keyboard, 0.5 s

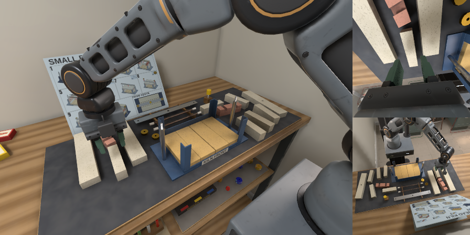R -182 304 320, 1 100 0, 87 -1 50, 42. Base. Camera 410, -1 57 82, 100 1 0

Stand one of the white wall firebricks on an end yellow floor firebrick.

> a1 f16
